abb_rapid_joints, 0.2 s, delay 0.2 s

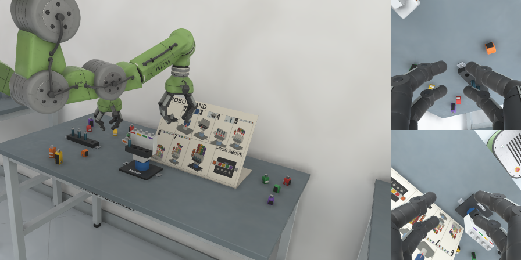R joints 11 -9 88 34 120 148 -31, 517 -284 1050, 0 0 -100, -76 65 0, 48, tips 19 -32 146, 18 32 147, -18 32 147, -18 -32 146. L joints -23 9 33 60 20 -121 28, 570 89 913, 20 30 -93, -84 54 -1, 23, tips 18 20 147, 18 -19 147, -18 -19 147, -18 19 146. Torso joints 793. Base. Camera -448 -895 1442, 82 45 -35, 51 -86 9
T_ROB_R: MoveAbsJ [11.3,-8.5,87.8,33.7,119.9,148.0,-31.1], vmax, fine, tool0;
T_ROB_R: g_MoveTo 47.9;
T_ROB_R: Set_thumb [18.8,-31.9,146.3];
T_ROB_R: Set_index [18.4,32.1,146.9];
T_ROB_R: Set_middle [-18.4,31.9,146.7];
T_ROB_R: Set_ring [-18.4,-31.5,146.4];
T_ROB_L: MoveAbsJ [-22.8,9.5,33.4,60.0,20.3,-121.1,28.0], vmax, fine, tool0;
T_ROB_L: g_MoveTo 22.8;
T_ROB_L: Set_thumb [18.4,19.6,146.8];
T_ROB_L: Set_index [18.4,-19.2,146.7];
T_ROB_L: Set_middle [-18.4,-19.2,146.5];
T_ROB_L: Set_ring [-18.4,18.8,146.4];
Set_torso [793.3];
Set_base [0.0,0.0,0.0];

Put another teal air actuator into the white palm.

T_ROB_R: g_MoveTo 47.6;
T_ROB_R: Set_thumb [18.0,-31.4,146.8];
T_ROB_R: Set_index [18.4,32.0,147.0];
T_ROB_R: Set_middle [-18.4,31.8,146.8];
T_ROB_R: Set_ring [-18.4,-30.9,146.2];
T_ROB_L: MoveAbsJ [-9.5,16.4,26.6,51.8,14.4,-111.1,27.6], vmax, fine, tool0;
T_ROB_L: g_MoveTo 22.7;
T_ROB_L: Set_thumb [18.4,19.7,146.8];
T_ROB_L: Set_index [18.4,-19.9,146.7];
T_ROB_L: Set_middle [-18.4,-19.3,146.5];
T_ROB_L: Set_ring [-18.4,18.9,146.2];
Set_base [0.1,0.0,0.0];
